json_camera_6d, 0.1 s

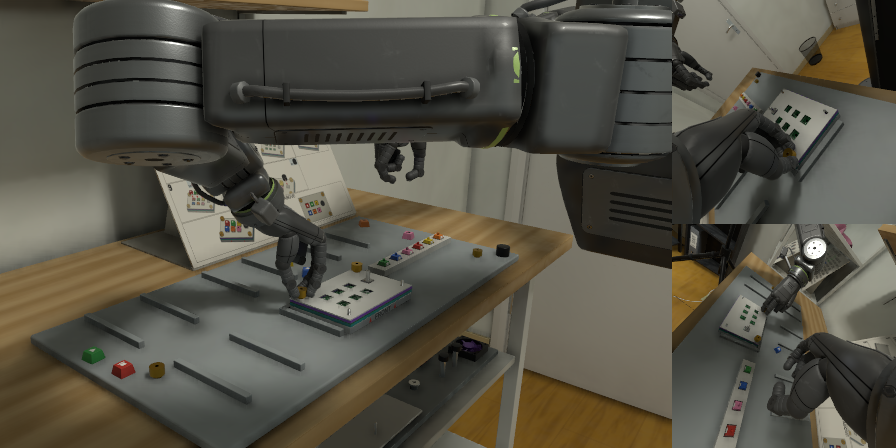R 98 -62 954, -3 96 29, -84 14 -52, 11, tips 15 23 90, 14 56 91, 6 36 62, -8 34 55, -18 33 50. L -45 81 788, -3 96 29, -80 16 -58, 6, tips 15 -30 104, 20 -49 106, 4 -47 104, -9 -36 47, -18 -35 43. Base. Camera 361, 3 -95 -30
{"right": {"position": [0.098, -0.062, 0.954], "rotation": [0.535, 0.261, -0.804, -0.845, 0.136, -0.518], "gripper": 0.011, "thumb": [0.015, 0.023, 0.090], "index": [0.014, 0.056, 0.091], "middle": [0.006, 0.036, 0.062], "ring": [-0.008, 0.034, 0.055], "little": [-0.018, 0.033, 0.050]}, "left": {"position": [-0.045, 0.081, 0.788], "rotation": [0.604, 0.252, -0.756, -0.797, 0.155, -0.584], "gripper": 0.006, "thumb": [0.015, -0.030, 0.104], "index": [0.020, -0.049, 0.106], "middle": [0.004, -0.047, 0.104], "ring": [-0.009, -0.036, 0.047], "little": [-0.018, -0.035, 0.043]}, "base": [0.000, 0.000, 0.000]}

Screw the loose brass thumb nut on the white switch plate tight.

{"right": {"position": [0.098, -0.062, 0.953], "rotation": [0.535, 0.261, -0.804, -0.845, 0.136, -0.518], "gripper": 0.011, "thumb": [0.015, 0.023, 0.090], "index": [0.014, 0.057, 0.091], "middle": [0.006, 0.036, 0.062], "ring": [-0.008, 0.034, 0.055], "little": [-0.018, 0.033, 0.050]}, "left": {"position": [-0.045, 0.081, 0.788], "rotation": [0.409, 0.281, -0.868, -0.912, 0.094, -0.399], "gripper": 0.000, "thumb": [0.010, -0.048, 0.097], "index": [0.017, -0.036, 0.101], "middle": [0.005, -0.041, 0.102], "ring": [-0.009, -0.036, 0.047], "little": [-0.018, -0.035, 0.043]}, "base": [0.000, 0.000, 0.000]}
